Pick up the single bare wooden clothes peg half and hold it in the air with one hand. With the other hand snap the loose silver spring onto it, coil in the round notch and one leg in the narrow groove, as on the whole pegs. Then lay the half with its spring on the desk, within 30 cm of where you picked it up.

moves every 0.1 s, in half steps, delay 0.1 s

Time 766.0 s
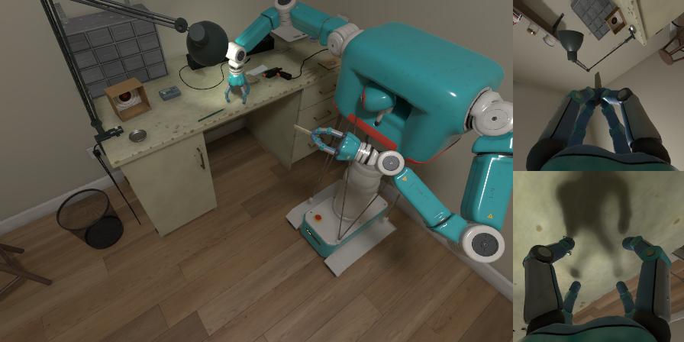C550 R479688527500600500558500418089t500449623i551500623m500551623r449500623e532609569 L546633402410494544498599510003t500508623i505500622m500491623r495500623e645660333

Lt499477483i470495474m499537465r535496466
Lt499477483i470495473m499537464r535496465
Lt499477483i470495473m499537464r535496465
Lt499477483i470495474m499537465r535496466
Ri501500500m500501500r499500500 Lt499477483i470495474m499537465r535496466
Rt500491500i510500500m500510500r490500500 Lt499477483i470495474m499537465r535496466
Rt500472495i529500495m500529495r472500495 Lt499477483i470495473m499537464r535496465
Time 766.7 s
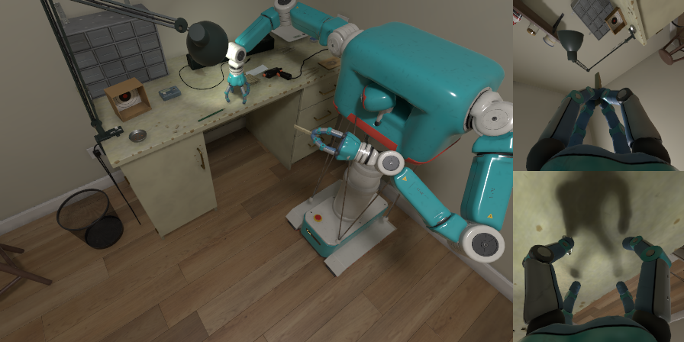C550 R479688527500600500558500418093t500447623i553500623m500553623r447500624e532609569 L546633402410494544498599510003t500508623i505500622m500491623r495500623e645660333

Rt500457485i544500484m500544484r456500484 Lt499477483i470495473m499537464r535496465
Rt500457477i544500476m500544476r456500476 Lt499477483i470495474m499537465r535496466
Ri530500478m500530478r469500478 Lt499477483i470495474m499537465r535496466
Rt500487487 Lt499477483i470495474m499537465r535496466
Rt500494492 Lt499477483i470495473m499537464r535496465
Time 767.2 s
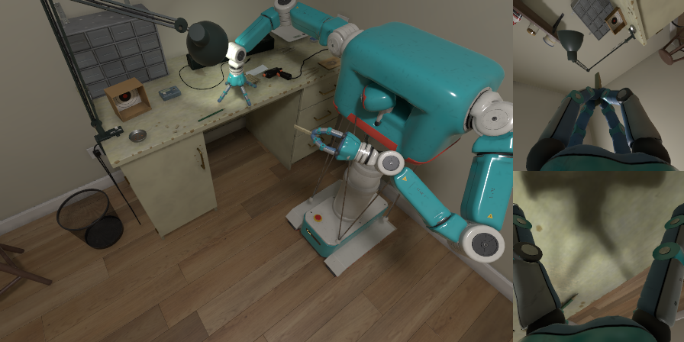C550 R479688527500600500558500418126t500397601i602500603m500602603r397500601e532609569 L546633402410494544498599510003t500508623i505500622m500491623r495500623e645660333

Lt499477483i470495473m499537464r535496465
Rt500497496 Lt499477483i470495474m499537465r535496466
R514482486506498500500 Lt499477483i470495474m499537465r535496466
R534458466517496500500 Lt499477483i470495474m499537465r535496466
R545444456525494499500 Lt499477483i470495473m499537464r535496465
